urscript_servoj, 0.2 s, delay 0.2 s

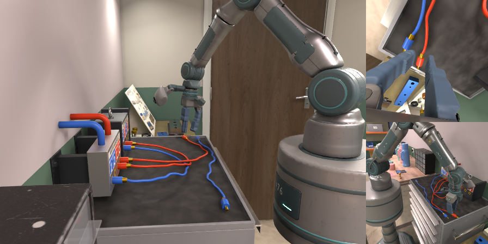R joints 54 39 101 12 39 8, 393 -444 1014, 13 5 -99, 94 31 14, 28. Torso joints 305. Camera 567 707 1336, -14 -96 -24, -99 14 0
servoj([0.9438, 0.6802, 1.7558, 0.2141, 0.6750, 0.1388])
rq_move(176)
set_torso([0.305])

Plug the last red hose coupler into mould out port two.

servoj([0.9469, 0.7402, 1.7134, 0.2180, 0.6584, 0.1393])
